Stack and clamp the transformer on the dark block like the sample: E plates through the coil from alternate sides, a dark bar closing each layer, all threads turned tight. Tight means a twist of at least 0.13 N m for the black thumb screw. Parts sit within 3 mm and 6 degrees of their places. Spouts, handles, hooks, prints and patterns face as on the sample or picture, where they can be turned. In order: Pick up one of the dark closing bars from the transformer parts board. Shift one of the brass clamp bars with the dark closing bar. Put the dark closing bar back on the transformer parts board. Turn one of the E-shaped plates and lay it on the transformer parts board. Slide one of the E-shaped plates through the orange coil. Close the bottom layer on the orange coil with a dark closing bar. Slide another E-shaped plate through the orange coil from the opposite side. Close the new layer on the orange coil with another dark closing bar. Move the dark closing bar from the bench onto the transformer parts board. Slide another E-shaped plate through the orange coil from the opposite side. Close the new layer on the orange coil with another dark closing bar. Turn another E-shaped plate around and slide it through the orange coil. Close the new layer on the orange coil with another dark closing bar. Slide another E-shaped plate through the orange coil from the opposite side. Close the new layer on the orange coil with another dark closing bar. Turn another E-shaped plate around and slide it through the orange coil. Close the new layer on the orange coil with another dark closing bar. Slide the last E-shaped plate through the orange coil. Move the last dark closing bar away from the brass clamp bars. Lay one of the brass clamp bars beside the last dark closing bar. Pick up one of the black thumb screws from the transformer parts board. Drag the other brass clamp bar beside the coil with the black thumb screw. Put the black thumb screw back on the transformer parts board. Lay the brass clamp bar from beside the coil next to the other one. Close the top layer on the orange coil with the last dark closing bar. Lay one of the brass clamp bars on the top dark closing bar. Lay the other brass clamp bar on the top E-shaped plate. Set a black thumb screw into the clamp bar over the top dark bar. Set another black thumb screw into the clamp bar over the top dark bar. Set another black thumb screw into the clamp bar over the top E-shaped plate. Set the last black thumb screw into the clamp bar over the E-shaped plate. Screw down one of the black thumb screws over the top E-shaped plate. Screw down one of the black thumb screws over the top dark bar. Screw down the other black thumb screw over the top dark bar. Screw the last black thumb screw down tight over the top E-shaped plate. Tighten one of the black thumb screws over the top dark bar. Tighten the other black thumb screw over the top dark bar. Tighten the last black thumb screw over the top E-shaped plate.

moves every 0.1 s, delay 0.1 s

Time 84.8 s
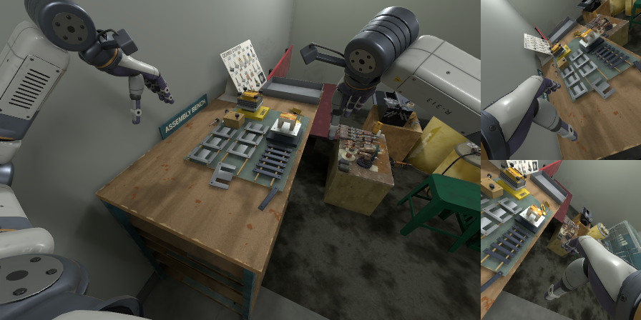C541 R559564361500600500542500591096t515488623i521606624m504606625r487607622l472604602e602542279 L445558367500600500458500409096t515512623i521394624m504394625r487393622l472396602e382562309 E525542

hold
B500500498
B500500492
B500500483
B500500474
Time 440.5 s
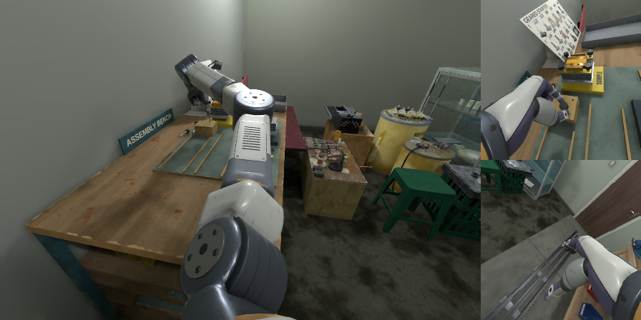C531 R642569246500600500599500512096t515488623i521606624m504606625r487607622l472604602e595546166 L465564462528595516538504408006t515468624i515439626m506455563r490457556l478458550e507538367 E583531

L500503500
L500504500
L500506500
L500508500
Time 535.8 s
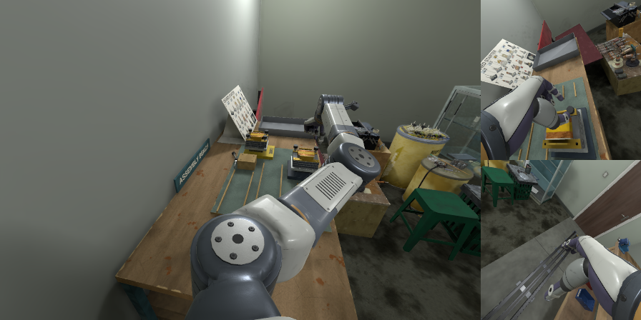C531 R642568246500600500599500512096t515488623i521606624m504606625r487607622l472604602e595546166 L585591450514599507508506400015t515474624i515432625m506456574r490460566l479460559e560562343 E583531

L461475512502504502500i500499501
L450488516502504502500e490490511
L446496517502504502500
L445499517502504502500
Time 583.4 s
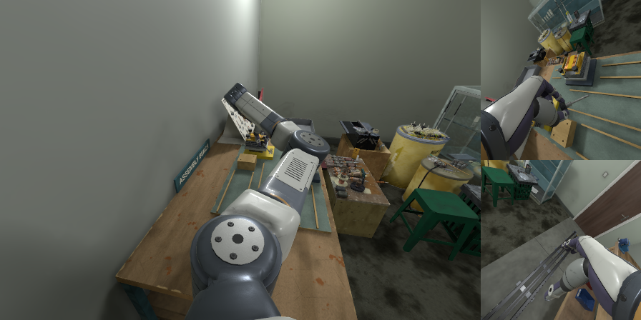C531 R642568246500600500599500512096t515488623i521606624m504606625r487607622l472604602e595546166 L521589437501600504414503449007t515469625i515439626m507456567r490458559l478459554e538560360 E583531

L455501527505482504500e478502510
L457501527505482505500e479502509
L457501527505482505500e479500508
L457504527505481506500
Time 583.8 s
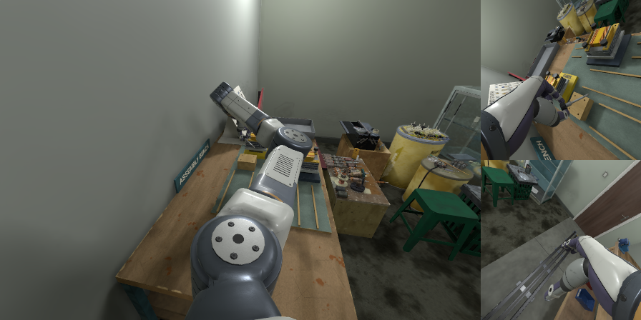C531 R642568246500600500599500512096t515488623i521606624m504606625r487607622l472604602e595546166 L502589448494599510430503429007t515469625i515439626m507456567r490458559l478459554e529560364 E583531

L460510525504482506500
L469524520504483506500
L480536514503484505500
L492541507503485505500
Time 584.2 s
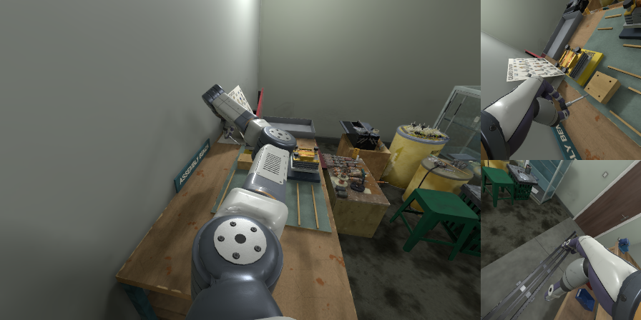C531 R642568246500600500599500512096t515488623i521606624m504606625r487607622l472604602e595546166 L485593459483598513450503413007t515469625i515439626m507456567r490458559l478459554e522562367 E583531

L499539502502486505500
L502535500502488505500
L502530500501490504500
L503524499500492503500
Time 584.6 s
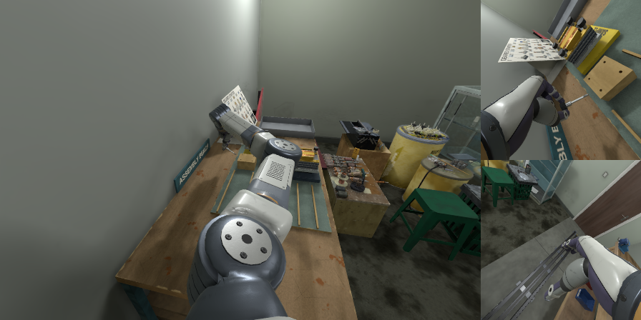C531 R642568246500600500599500512096t515488623i521606624m504606625r487607622l472604602e595546166 L482609461474596512469504405007t515469625i515439626m507456567r490458559l478459554e526569364 E583531

L503519499500495502500
L503513499500497502500
L504508499
L506500499500500498500
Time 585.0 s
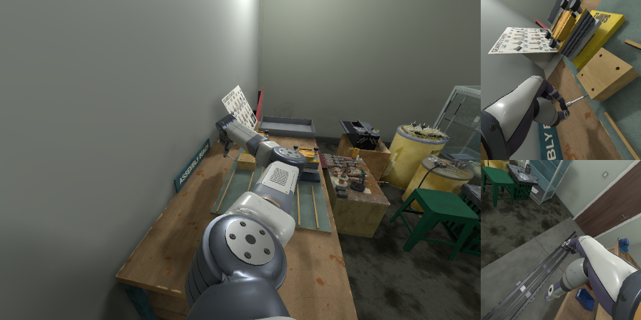C531 R642568246500600500599500512096t515488623i521606624m504606625r487607622l472604602e595546166 L483617460470595510477503403007t515469625i515439626m507456567r490458559l478459554e529573362 E583531

L506493499499500495500
L506489499498500493500
L507487498498500491500
L509487498498500490500
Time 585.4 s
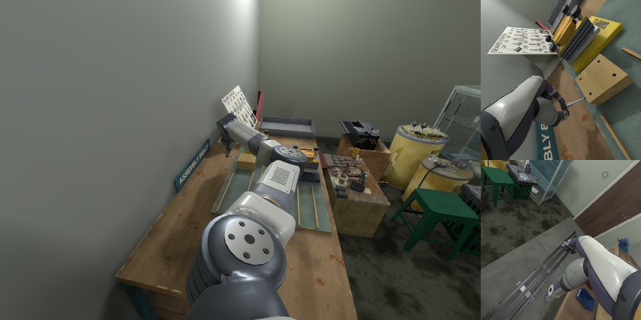C531 R642568246500600500599500512096t515488623i521606624m504606625r487607622l472604602e595546166 L486615460476597509477503403007t515469625i515439626m507456567r490458559l478459554e530572363 E583531

L511488498498500489500
L512490497498500489500
L512491497497500488500
L512494497497500489500
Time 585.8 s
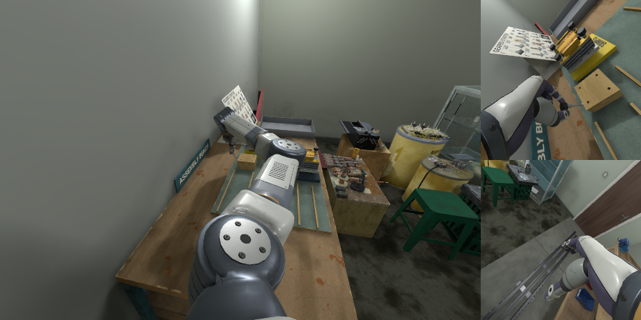C531 R642568246500600500599500512096t515488623i521606624m504606625r487607622l472604602e595546166 L491611459490599506478504403007t516469625i515439626m507456567r490458559l478459554e529567364 E583531

L511496498498500491500
L509498498499500493500
L506499499499500495500
hold
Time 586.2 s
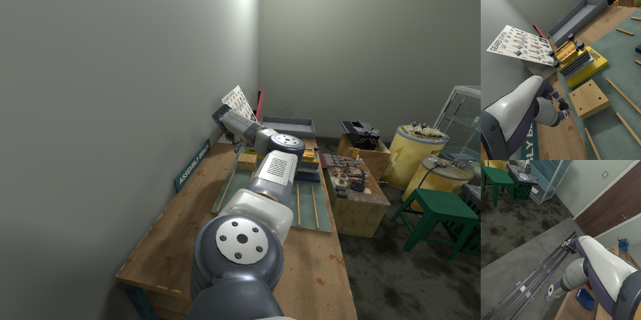C531 R642568246500600500599500512096t515488623i521606624m504606625r487607622l472604602e595546166 L496609458504600503478504402007t516469625i515439626m507456567r490458559l478459554e528564364 E583531

Lt500493498i502509497
hold
hold
L496491501t501489497i501509497e497494501
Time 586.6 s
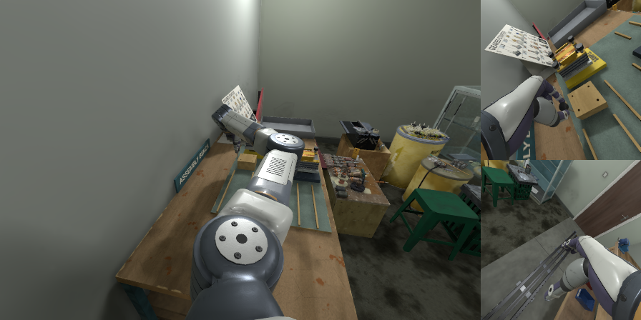C531 R642568246500600500599500512096t515488623i521606624m504606625r487607622l472604602e595546166 L497609458506600502478503402007t515470625i516440626m507456567r490458559l478459554e528564364 E583531

L492479501t501485496i501513496m500499498l501500499e494489503
L493464501500501500500t502484495i502515495r500499498l501499498
L500455499m500500497
L515455496500502500500t502485496m500500498r500499498l500499498
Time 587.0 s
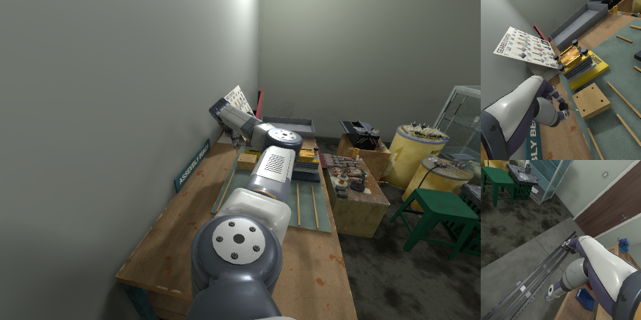C531 R642568246500600500599500512096t515488623i521606624m504606625r487607622l472604602e595546166 L494600458506600502478503403006t515469624i515440626m507455566r490458558l478459553e526560365 E583531

L532462491500502500500
L546475488500503500500
L553488485500503501500
L555497485500503501500
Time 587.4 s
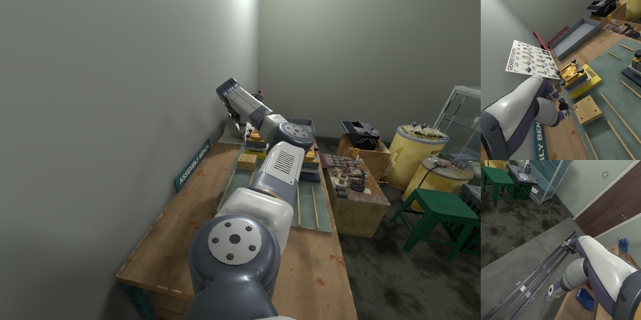C531 R642568246500600500599500512096t515488623i521606624m504606625r487607622l472604602e595546166 L506585455506600502475504403006t515469625i516440626m507455564r490457556l478458551e533557363 E583531

L556500485500504501500e536504479
L555500485499504500500e532500479
L556500484499505500500
L554500484500505501500
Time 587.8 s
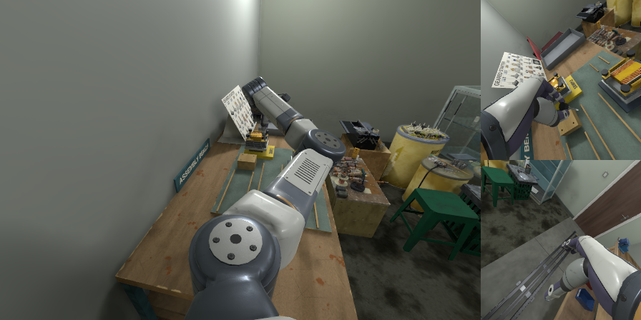C531 R642568246500600500599500512096t515488623i521606624m504606625r487607622l472604602e595546166 L529584448505600502470503405006t515469625i516440626m507455564r490457556l478458551e548558354 E583531

L555501484500506501500
L556500485499506501500
L556500485499507501500
L555500485500507501500
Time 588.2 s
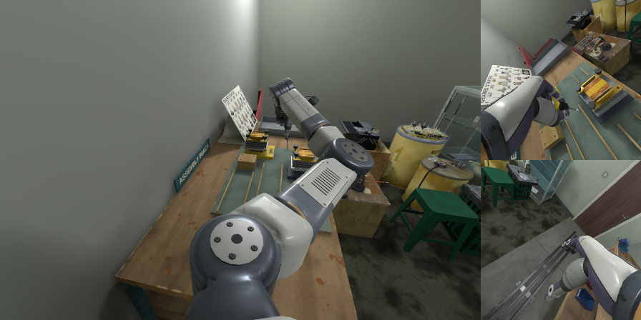C531 R642568246500600500599500512096t515488623i521606624m504606625r487607622l472604602e595546166 L552584441503600501462502407006t515469625i516440626m507455564r490457556l478458551e558560345 E583531

L554501485500507501500e516499481
L548501486500507501500
L541503488500507501500
L528509492500505501500
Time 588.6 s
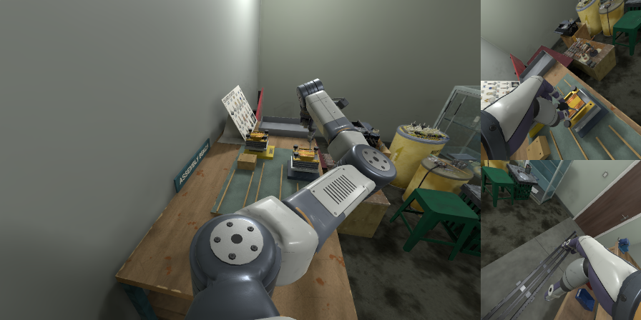C531 R642568246500600500599500512096t515488623i521606624m504606625r487607622l472604602e595546166 L574584435501600501453501412006t515469625i516440626m507455564r490457556l478458551e564560338 E583531

L515515496500503500500
L506515499500502500500
L501511500
L500506500
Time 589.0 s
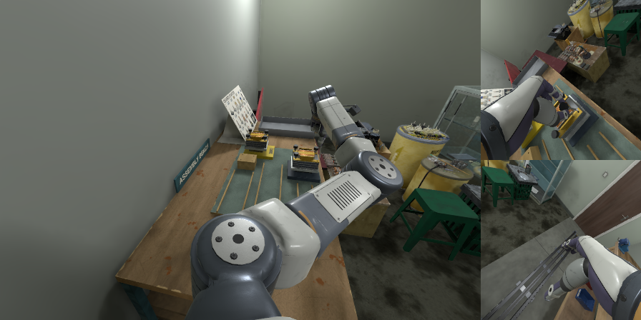C531 R642568246500600500599500512096t515488623i521606624m504606625r487607622l472604602e595546166 L582589433500600501448501415006t515469625i516440626m507455564r490457556l478458551e566563335 E583531

L500503500
hold
hold
hold
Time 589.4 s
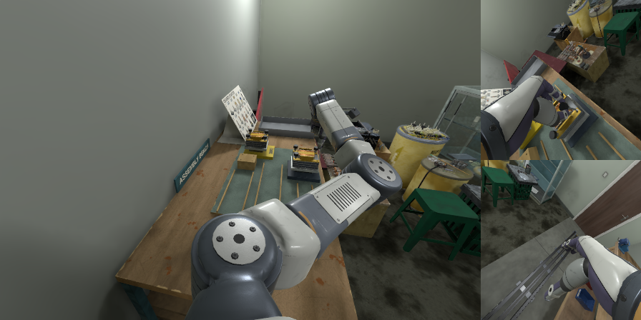C531 R642568246500600500599500512096t515488623i521606624m504606625r487607622l472604602e595546166 L582591433500600501448501415006t515469625i516440626m507455564r490457556l478458551e566564335 E583531

L501502499505500505500
L502503498508500510500
L503503497506500508500
L501502499
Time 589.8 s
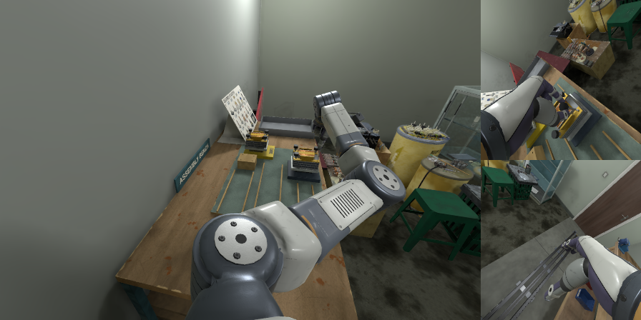C531 R642568246500600500599500512096t515488623i521606624m504606625r487607622l472604602e595546166 L583591433492599508448502415006t515469625i516440626m507455564r490457556l478458551e567567333 E583531

hold
hold
hold
hold
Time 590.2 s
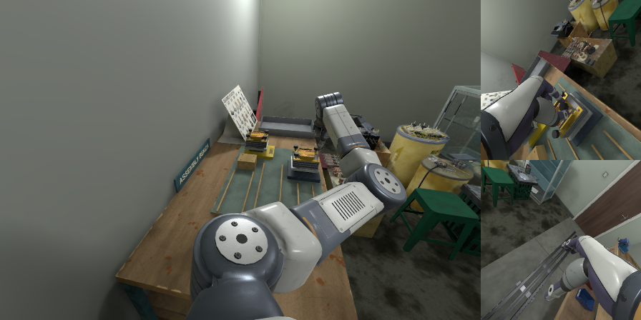C531 R642568246500600500599500512096t515488623i521606624m504606625r487607622l472604602e595546166 L583592433491599508448502415006t515469625i516440626m507455564r490457556l478458551e568568332 E583531

L501500500
hold
L500501500
L499501500501500501500
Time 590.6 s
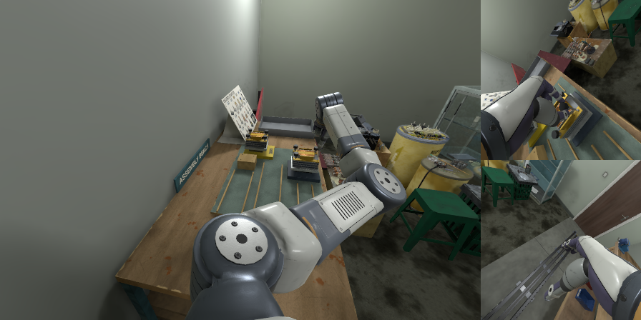C531 R642568246500600500599500512096t515488623i521606624m504606625r487607622l472604602e595546166 L583592433491599508448502415006t515469625i516440626m507455564r490457556l478458551e568568332 E583531

L500502500
L500502500
L500503500
hold
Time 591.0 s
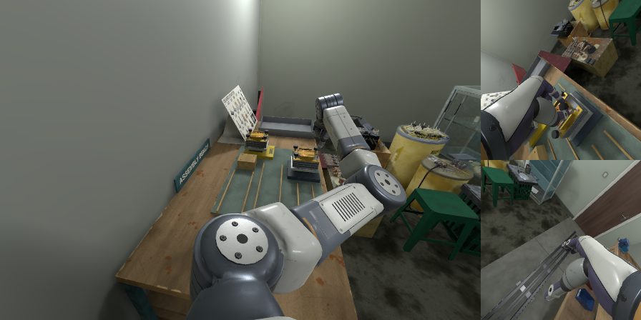C531 R642568246500600500599500512096t515488623i521606624m504606625r487607622l472604602e595546166 L583593433490599509448503415006t515469625i516440626m507455564r490457556l478458551e568569332 E583531

L500502499
L500502499
L500502499
hold
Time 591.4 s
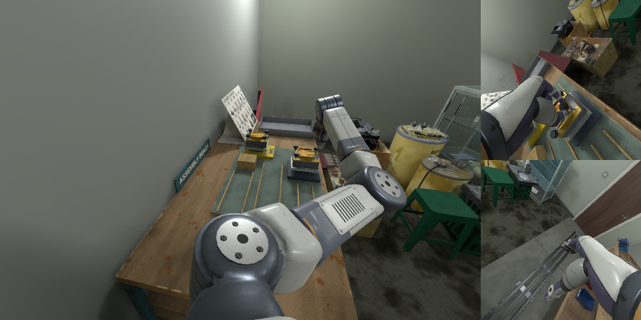C531 R642568246500600500599500512096t515488623i521606624m504606625r487607622l472604602e595546166 L583594433490599509448503415006t515469625i516440626m507455564r490457556l478458551e568570331 E583531

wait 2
L499501500
L500503500
L500504500
L500504500
